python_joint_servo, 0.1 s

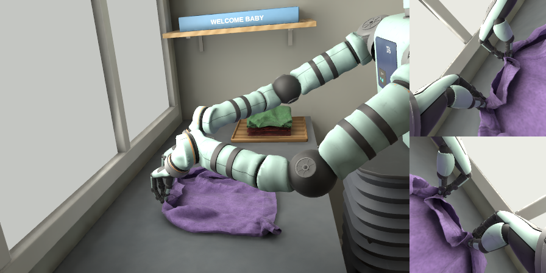R joints 68 12 -50 46 46 -51 44, 679 5 828, 12 5 -99, 93 34 13, 0, tips 13 30 105, 18 42 106, 4 43 106. L joints 51 22 -27 65 48 -61 26, 669 128 828, 12 -5 -99, -93 34 -13, 0, tips 13 -37 105, 18 -42 106, 3 -38 105. Torso joints 250. Base. Camera 349 958 1290, 21 -92 -32, -98 -20 -9
right.servo_j([1.186, 0.202, -0.873, 0.806, 0.796, -0.886, 0.767])
right.gripper.move(0.000)
right.move_thumb(0.013, 0.030, 0.105)
right.move_index(0.018, 0.042, 0.106)
right.move_middle(0.004, 0.043, 0.106)
left.servo_j([0.896, 0.377, -0.470, 1.131, 0.831, -1.067, 0.455])
left.gripper.move(0.000)
left.move_thumb(0.013, -0.037, 0.105)
left.move_index(0.018, -0.042, 0.106)
left.move_middle(0.003, -0.038, 0.105)
torso.move(0.250)
base.move(0.000, 0.000, 0.000)

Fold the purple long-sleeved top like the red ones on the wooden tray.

right.servo_j([1.160, 0.234, -0.870, 0.910, 0.768, -0.941, 0.829])
right.move_thumb(0.015, 0.053, 0.095)
right.move_index(0.016, 0.028, 0.099)
right.move_middle(0.004, 0.036, 0.102)
left.servo_j([0.866, 0.393, -0.464, 1.213, 0.820, -1.106, 0.495])
left.move_thumb(0.015, -0.061, 0.095)
left.move_index(0.016, -0.027, 0.099)
left.move_middle(0.004, -0.031, 0.101)
base.move(0.012, 0.000, 0.000)
